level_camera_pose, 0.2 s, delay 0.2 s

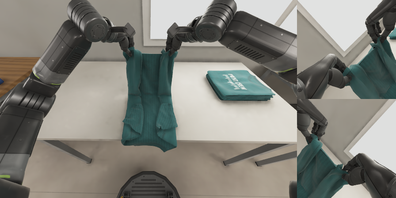R 96 206 475, -13 93 35, -31 -37 87, 1, tips 14 36 125, 23 52 126, 1 52 127, -13 48 122, -28 49 109. L -80 209 477, 13 93 34, -32 36 -87, 0, tips 15 -34 124, 21 -49 125, 3 -48 126, -13 -47 121, -28 -48 109. Base. Head 0 42. Camera 1311, 0 75 67, 100 0 0
R524552369487593535469463587001t500500500i500500500m500500500r500500500l500500500 L480552369513593534468536413000t500500500i500500500m500500500r500500500l500500500 B500500500 E500500

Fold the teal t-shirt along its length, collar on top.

R524552377487593535469462587000t505536483i496479490m504488494 L480552378513593534468537413000t504466484i497520491m502511494 B471500501
